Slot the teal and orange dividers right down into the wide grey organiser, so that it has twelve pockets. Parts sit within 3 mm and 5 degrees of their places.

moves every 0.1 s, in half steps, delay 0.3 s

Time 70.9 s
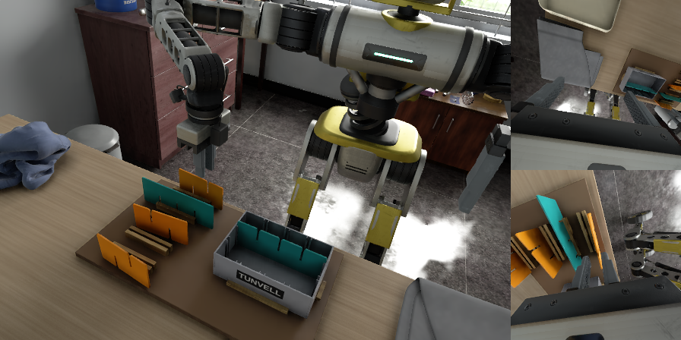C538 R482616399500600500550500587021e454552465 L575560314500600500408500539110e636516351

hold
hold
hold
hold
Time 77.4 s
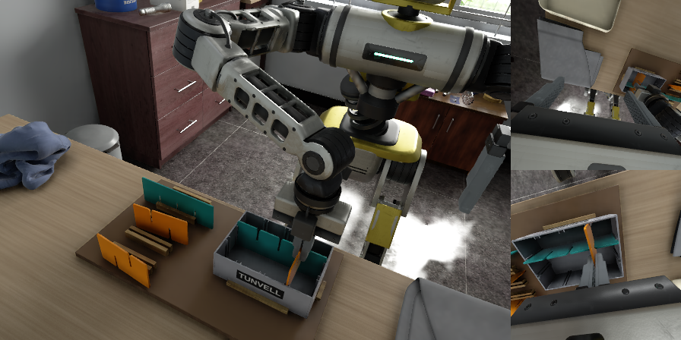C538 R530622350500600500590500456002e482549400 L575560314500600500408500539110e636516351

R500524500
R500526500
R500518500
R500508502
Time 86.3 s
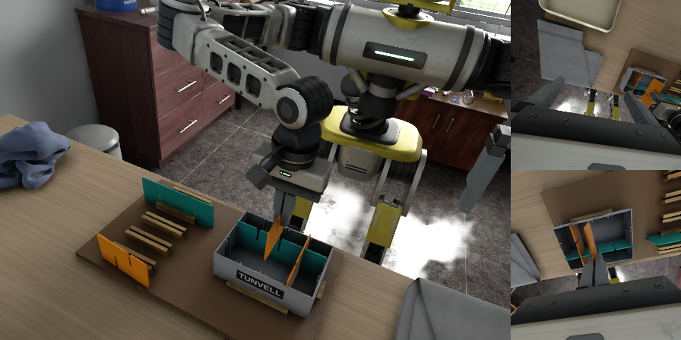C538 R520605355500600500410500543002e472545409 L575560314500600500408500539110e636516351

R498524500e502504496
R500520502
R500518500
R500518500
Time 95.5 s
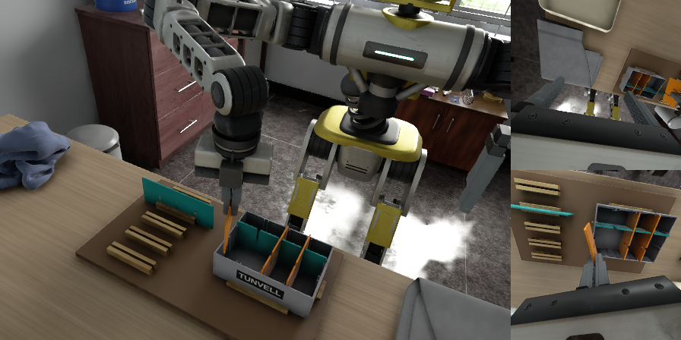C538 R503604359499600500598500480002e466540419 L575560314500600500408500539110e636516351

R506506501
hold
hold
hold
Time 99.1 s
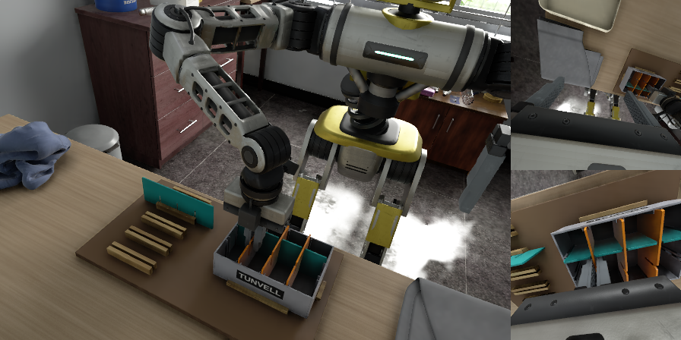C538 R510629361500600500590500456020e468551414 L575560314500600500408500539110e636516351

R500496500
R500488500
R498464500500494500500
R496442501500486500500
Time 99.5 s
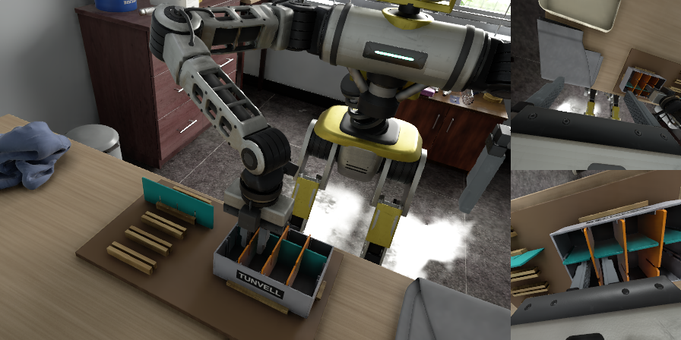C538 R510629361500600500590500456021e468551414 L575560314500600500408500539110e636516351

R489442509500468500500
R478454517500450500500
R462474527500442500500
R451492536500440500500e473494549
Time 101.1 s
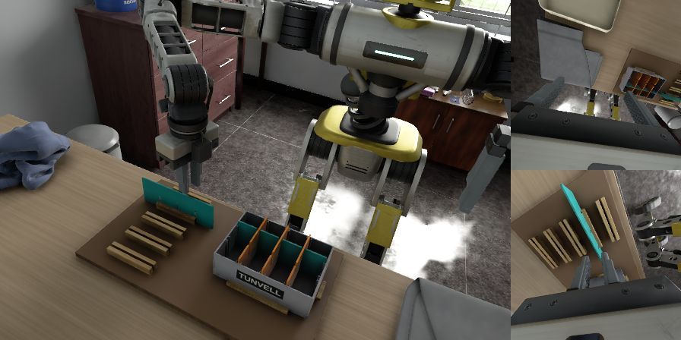C538 R476615385500600500558500581021e454549453 L575560314500600500408500539110e636516351

hold
hold
hold
hold
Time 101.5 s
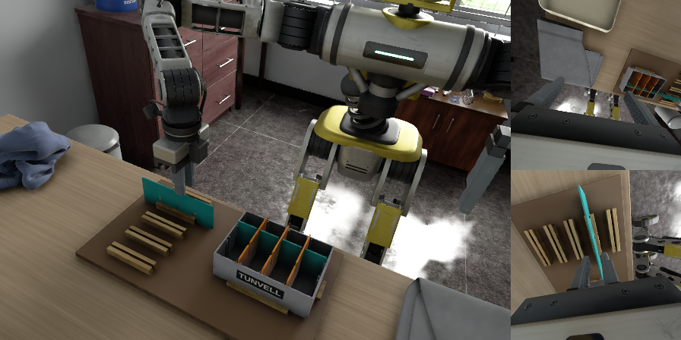C538 R474619386500600500543500590021e454549454 L575560314500600500408500539110e636516351

hold
R502508500
R502518500500502500500
R500536500
R500548500
R500548500
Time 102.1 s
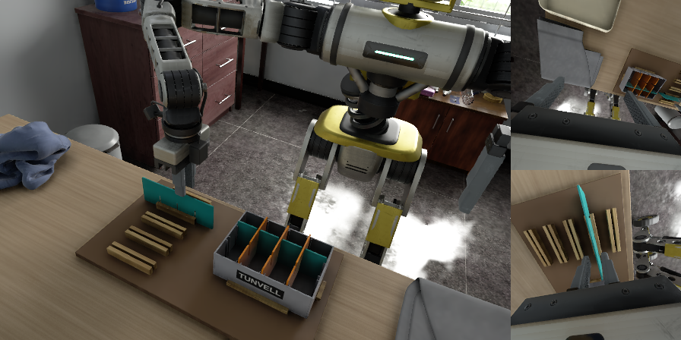C538 R475620386500600500544500590021e454549453 L575560314500600500408500539110e636516351

R498540500
R500528500
R500518500
hold
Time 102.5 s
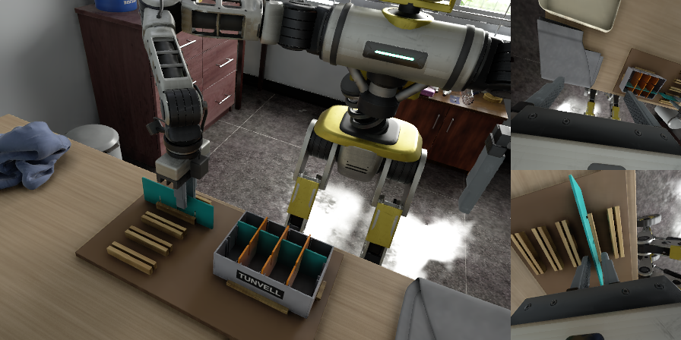C538 R475629386500600500544500590021e454552451 L575560314500600500408500539110e636516351

R500502500
hold
hold
hold
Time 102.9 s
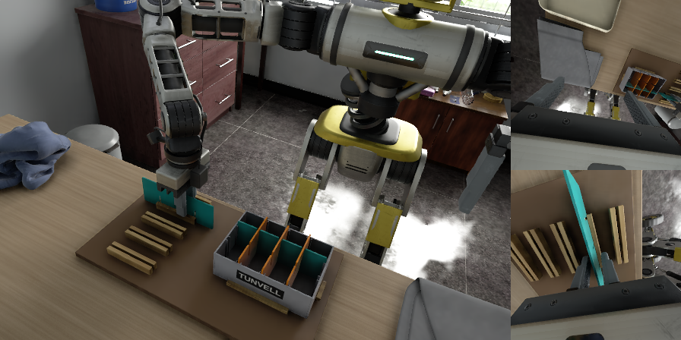C538 R475633386500600500544500590021e454553451 L575560314500600500408500539110e636516351

R500500500500500500479
hold
hold
hold
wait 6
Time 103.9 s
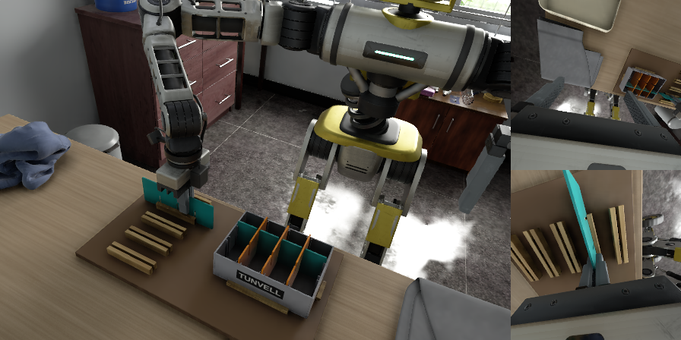C538 R475633386500600500544500590002e454553451 L575560314500600500408500539110e636516351

R500492500
R500476500
R502450500
R502422498
R513410490e502468498
R529414476e505464474
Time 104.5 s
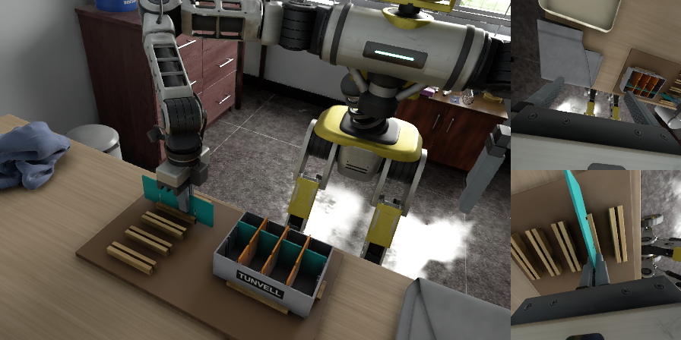C538 R475630386500600500544500590002e454553451 L575560314500600500408500539110e636516351

R547436462
R563468450
R574490441
R578498440
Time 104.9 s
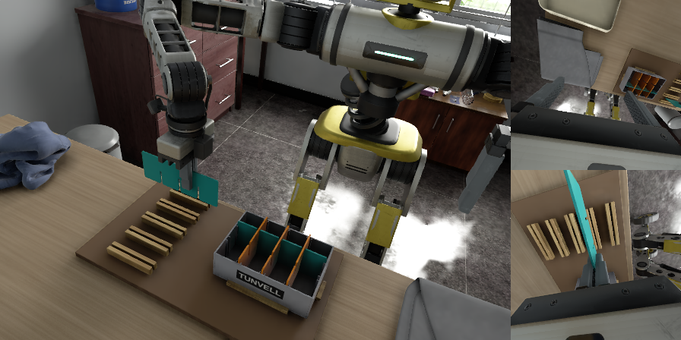C538 R478612384500600500544500590002e454546451 L575560314500600500408500539110e636516351

R579500438500498500500
R579500438e542486413
R579500438
R577500437
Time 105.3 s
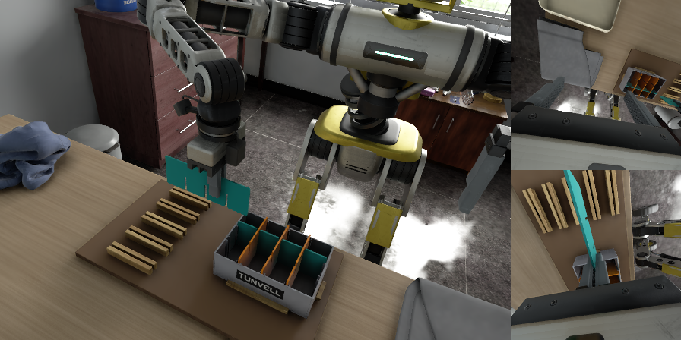C538 R496608370500600501544500590002e461543428 L575560314500600500408500539110e636516351

R572500443
R565500448
R552502460
R531504476
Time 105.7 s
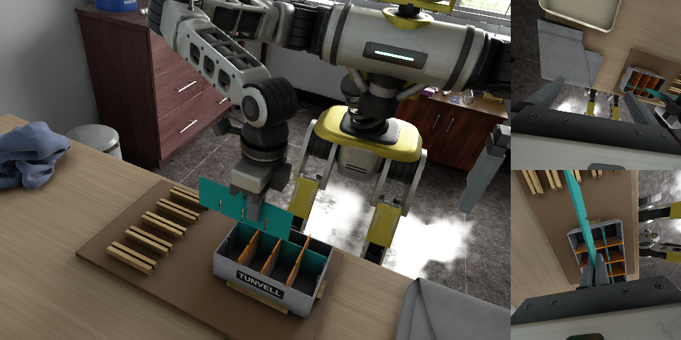C538 R513608356500600501544499590002e472542411 L575560314500600500408500539110e636516351

R514506488
R504504497
R500502500
hold
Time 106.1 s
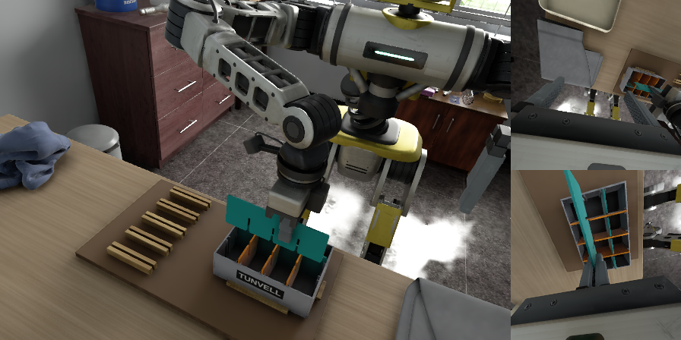C538 R522609349500600501544500590002e478542404 L575560314500600500408500539110e636516351

hold
hold
hold
hold
R500510500
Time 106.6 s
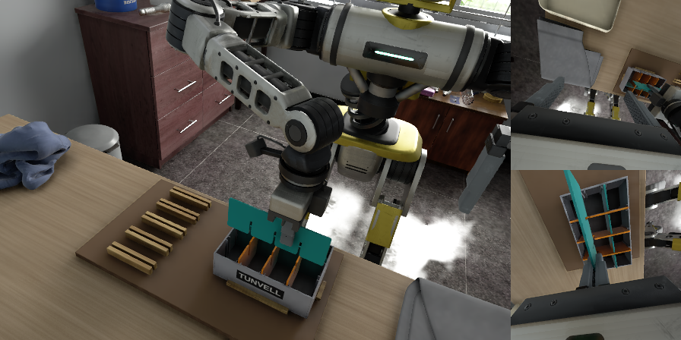C538 R523609348500600500544500590002e478543404 L575560314500600500408500539110e636516351

R502522502
R502524502
R500522500
R500520500498500500500
R500518500
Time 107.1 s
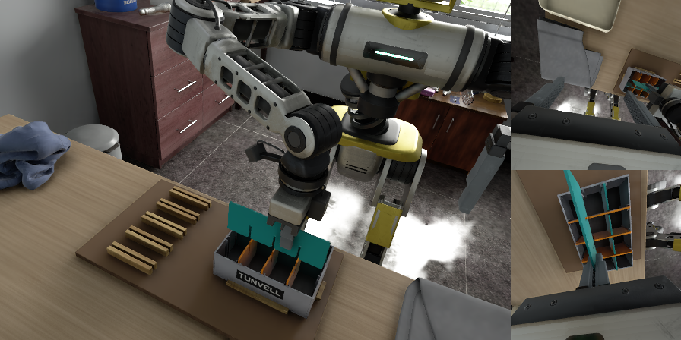C538 R523613349500600500544500590002e478544404 L575560314500600500408500539110e636516351

R500518500
R500520498500500498500
R500526500
R500532500
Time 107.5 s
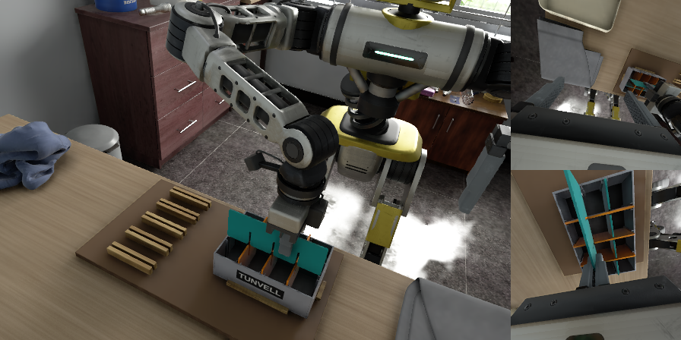C538 R523617349500600499544500590002e478547403 L575560314500600500408500539110e636516351

R500538500
R500542500
R500542500
R500540500
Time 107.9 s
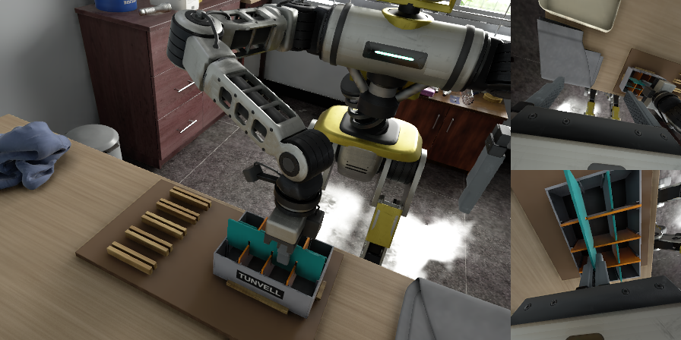C538 R523624348501600500544500590002e478550403 L575560314500600500408500539110e636516351

R500536500498500498500
R502530500
R502524500499500496500e500508500
R500526500499500494500
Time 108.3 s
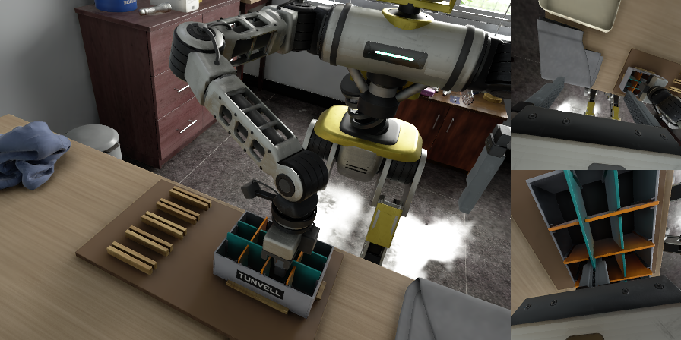C538 R523632348500600500544500590002e479555402 L575560314500600500408500539110e636516351

R500518502499500496500
R500510502500500498500
R500508502
R500506502
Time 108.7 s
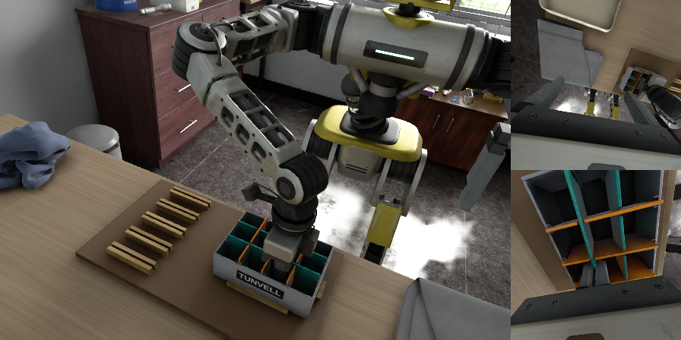C538 R523632348500600499544501590002e480554402 L575560314500600500408500539110e636516351

hold
hold
R500506502500500498519
hold
hold
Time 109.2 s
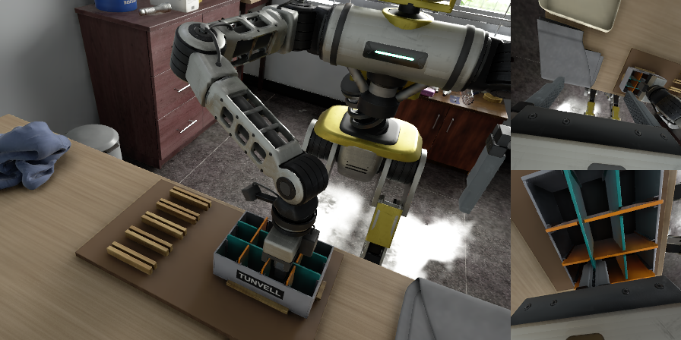C538 R523632348500600499544500590002e480554402 L575560314500600500408500539110e636516351

hold
hold
R500496500
R500476500
R500446500
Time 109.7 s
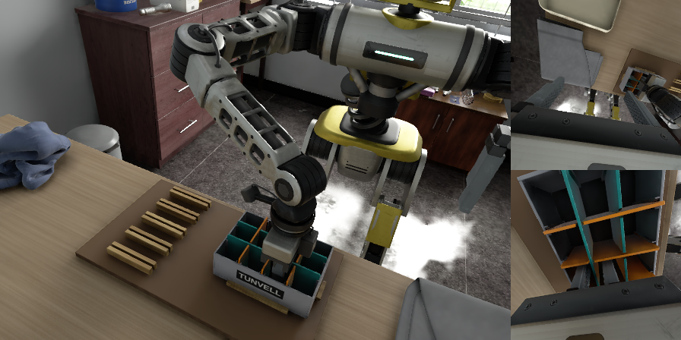C538 R523633349501600500544500590021e479554402 L575560314500600500408500539110e636516351

R502420502
R505406509
R510410515
R513428522
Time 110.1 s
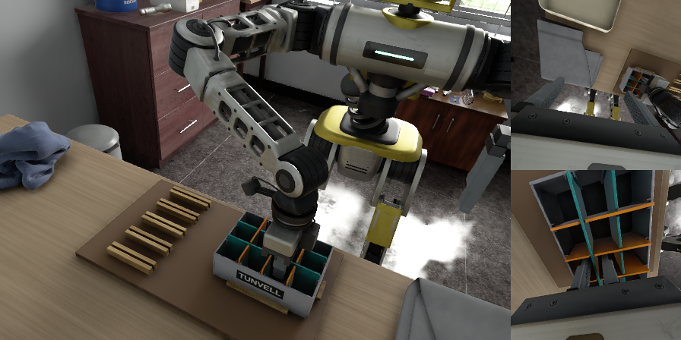C538 R523627348501600499544500590021e479551403 L575560314500600500408500539110e636516351

R513452522
R512478520
R508496513
R505502507
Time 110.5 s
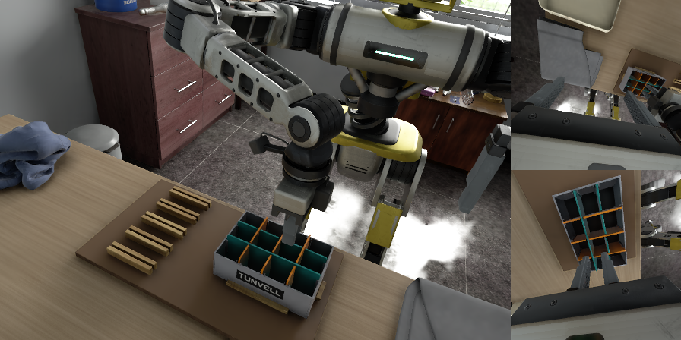C538 R525606352501600499544500590021e477541406 L575560314500600500408500539110e636516351

hold
R500500500
hold
hold
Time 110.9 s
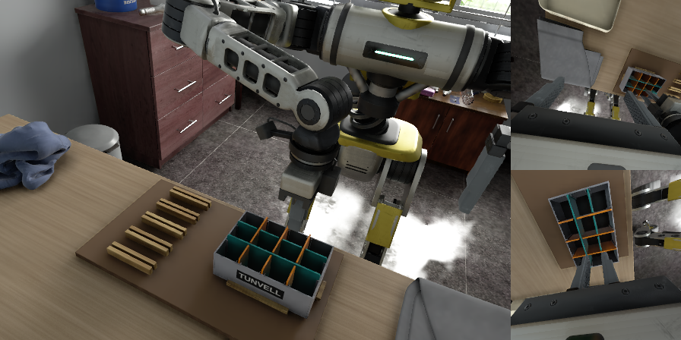C538 R527605355501600499544500590021e476540406 L575560314500600500408500539110e636516351

hold
hold
hold
hold
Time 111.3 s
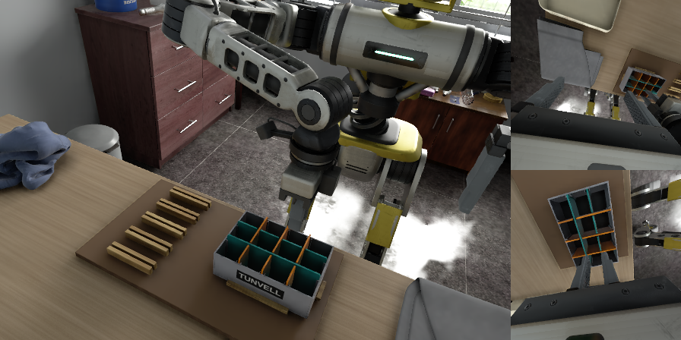C538 R527605355501600500544500590021e476540406 L575560314500600500408500539110e636516351

hold
hold
hold
hold
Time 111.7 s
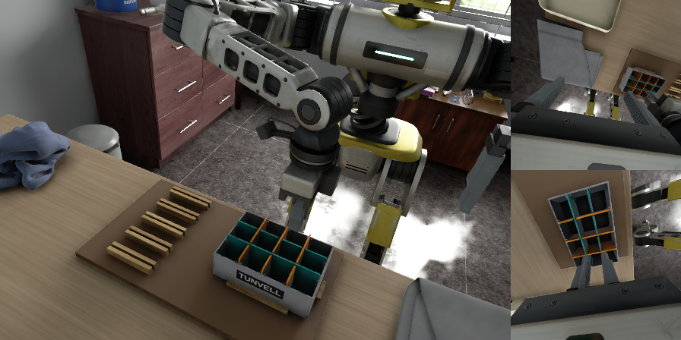C538 R527605355501600500544500590021e476540406 L575560314500600500408500539110e636516351

done
